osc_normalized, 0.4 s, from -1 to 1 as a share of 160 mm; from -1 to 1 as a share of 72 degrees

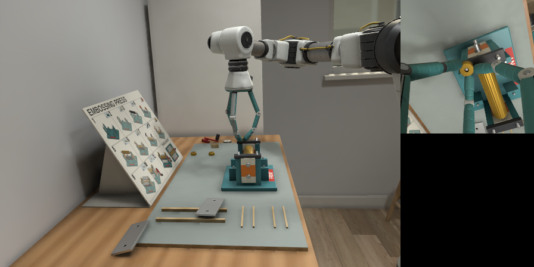R 425 -309 119, 0 0 -100, -49 87 0, 15, tips 0 -15 198, 7 12 198, -10 9 199. Base. Camera 556 721 379, -1 -97 -23, -100 2 -6

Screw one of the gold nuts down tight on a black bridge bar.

[0.002, -0.006, 0.000, 0.000, -0.003, -0.296, 1.00, 0.000, -0.001, 0.011, 0.050, -0.053, 0.020, 0.010, 0.050, 0.015, 0.000, 0.000, 0.000]
